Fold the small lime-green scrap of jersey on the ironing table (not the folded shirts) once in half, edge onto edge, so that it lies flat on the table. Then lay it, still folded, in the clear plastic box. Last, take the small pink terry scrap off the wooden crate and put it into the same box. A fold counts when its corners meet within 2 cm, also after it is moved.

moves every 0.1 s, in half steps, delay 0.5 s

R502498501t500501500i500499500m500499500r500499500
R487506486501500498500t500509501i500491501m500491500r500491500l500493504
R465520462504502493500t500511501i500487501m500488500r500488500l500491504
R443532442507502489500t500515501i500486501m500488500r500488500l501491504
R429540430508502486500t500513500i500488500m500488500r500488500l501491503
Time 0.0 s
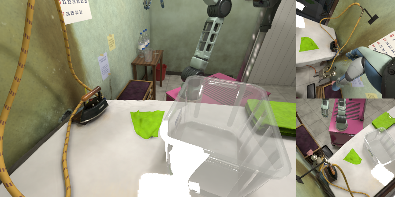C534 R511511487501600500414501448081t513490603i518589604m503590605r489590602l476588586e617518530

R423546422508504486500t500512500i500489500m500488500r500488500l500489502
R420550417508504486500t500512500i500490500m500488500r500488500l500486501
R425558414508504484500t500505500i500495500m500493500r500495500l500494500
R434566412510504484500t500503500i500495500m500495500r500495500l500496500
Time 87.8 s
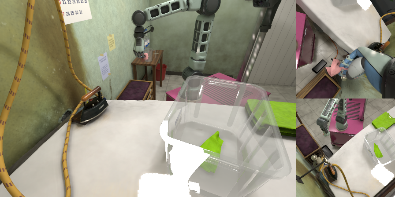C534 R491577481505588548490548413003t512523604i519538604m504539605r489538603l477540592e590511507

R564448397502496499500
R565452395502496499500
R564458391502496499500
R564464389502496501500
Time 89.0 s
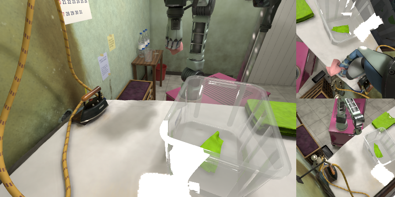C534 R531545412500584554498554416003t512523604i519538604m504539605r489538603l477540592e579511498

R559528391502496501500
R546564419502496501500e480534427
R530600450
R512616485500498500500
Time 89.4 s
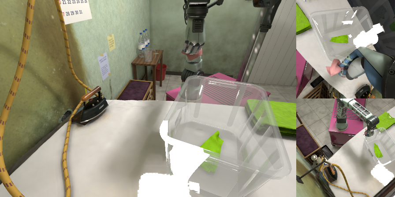C534 R544544386499583556501556417003t512523604i519538604m504539605r489538603l477540592e564515481

R503622505
R496624514
R496624515
R496622515
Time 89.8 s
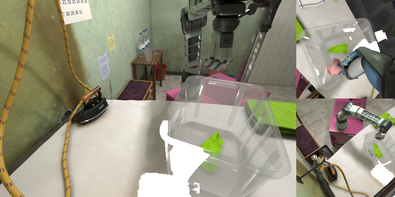C534 R556552363497582557504557418003t512523605i519538604m504539605r489538603l477540592e557523459

R496618514
R497606512
R496592509
R495576505
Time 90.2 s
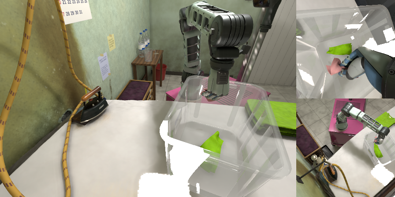C534 R557579362496582558504558418003t512523605i519538604m504539605r489538603l477540592e556523461

R495566505
R495554505e481512487
R497542503
R499524502
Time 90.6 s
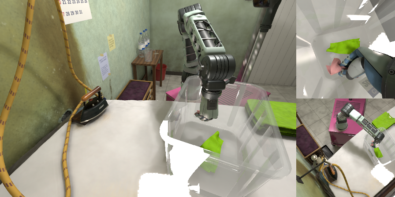C534 R556605365497582558504558418003t512523605i519538604m504539605r489538603l477540592e554524460

hold
R499498502i497493497
hold
hold
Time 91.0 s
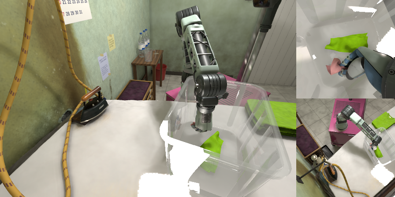C534 R555620366496582557504558418003t512523605i519538604m504539605r489538603l477540592e550526457

Ri499492496
hold
Rt502513497i500497499m500501500r499505501l498504501
Rt501500500i502513503m499514502r498517502l497515502
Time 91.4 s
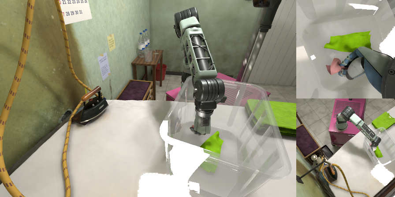C534 R555623366496582557505557418003t512523604i519539604m504539605r489538603l477540592e549527456

Rt501488500i501529502m500528501r498527501l499526501
Rt500483500m500528499r500529500l501526499
Ri499520499r501517498l502516499
Ri500510498r502508498l501509498
Rt500498500l502505499
Ri500504498
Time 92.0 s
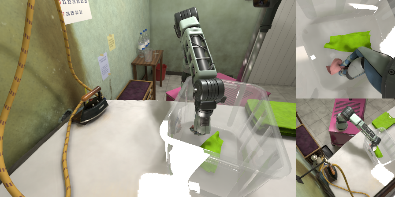C534 R555623366496582557505557418005t512524604i517542605m503543606r488544604l475545593e549527456

Ri500503499
hold
hold
hold
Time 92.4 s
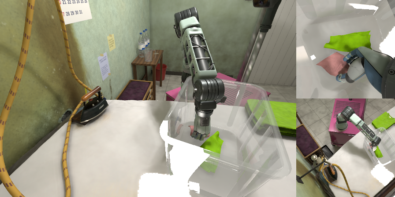C534 R555623366496582557505557418048t512508604i517568606m503570605r489570603l476570593e549527456

hold
R502496501
R504474499
R509442498i500501501
R512416495i500500501
R510404492i500499500
R508398486
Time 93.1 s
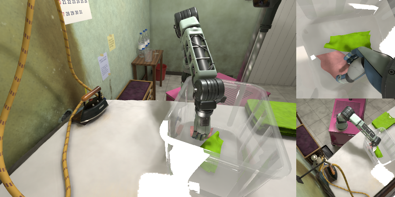C534 R555623366496582557505557418050t512508605i518571605m503571605r489571602l477573592e549527456

R503398480i500499500
R500396475
R499394473
R499398473
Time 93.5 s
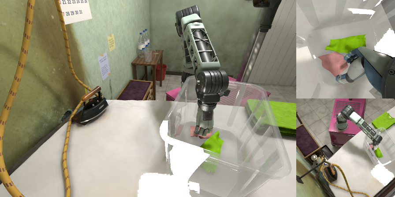C534 R556613365496582557504557418051t512508605i518572605m503571605r489571602l477573592e552525458

R499398473
R497398472
R498400475
R498410477
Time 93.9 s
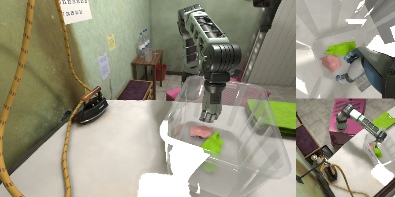C534 R557591360496582557504557418050t512508605i518571605m503571605r489571602l477573592e554524459

R499424481
R501452488
R501480496500500500500
hold
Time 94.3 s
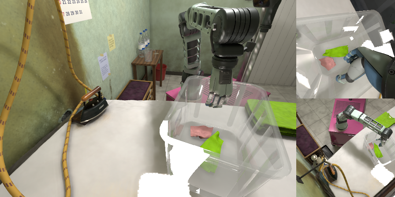C534 R556569354496582557504557418050t512508605i518571605m503571605r489571602l477573592e555527452

R501498502
hold
hold
hold
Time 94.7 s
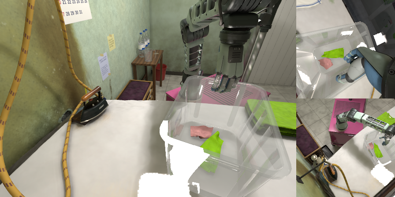C534 R555553349496582557504557418050t512508605i518571605m503571605r489571602l477573592e556532443

hold
hold
R501496504
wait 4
R501498502
hold
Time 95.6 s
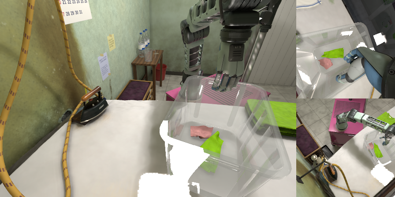C534 R555553349496582557504557418050t512508605i518571605m503571605r489571602l477573592e556533443

hold
hold
hold
hold
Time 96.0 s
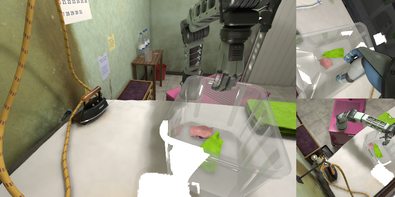C534 R555553349496582557504557418050t512508605i518571605m503571605r489571602l477573592e556533443

hold
hold
hold
hold
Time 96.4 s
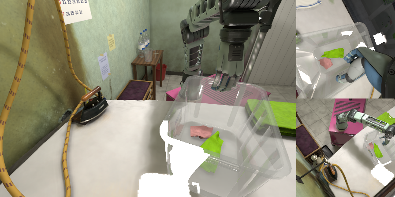C534 R555553349496582557504557418050t512508605i518571605m503571605r489571602l477573592e556533443

done
